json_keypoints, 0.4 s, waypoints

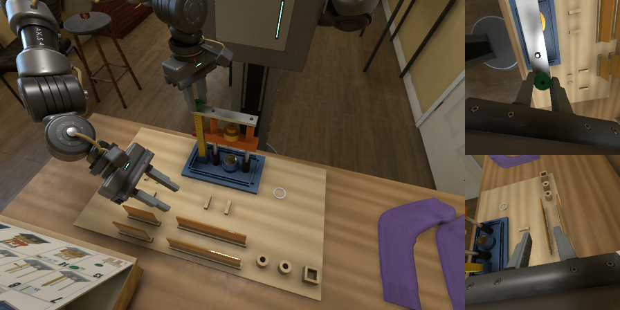R 636 -56 984, 0 77 -64, 100 0 0, 38. L 416 -65 1059, 3 6 -100, 92 -40 0, 27. Base. Camera 829 128 1442, -59 -14 -80, -26 96 2
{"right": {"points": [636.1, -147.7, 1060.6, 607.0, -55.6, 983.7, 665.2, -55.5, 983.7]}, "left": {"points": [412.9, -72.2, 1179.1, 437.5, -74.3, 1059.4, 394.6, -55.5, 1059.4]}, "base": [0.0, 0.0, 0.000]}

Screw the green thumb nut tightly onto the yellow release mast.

{"right": {"points": [636.2, -147.8, 1060.1, 607.1, -55.6, 983.3, 665.3, -55.6, 983.3]}, "left": {"points": [406.2, -65.2, 1178.9, 417.9, -84.7, 1059.2, 410.5, -43.4, 1059.1]}}
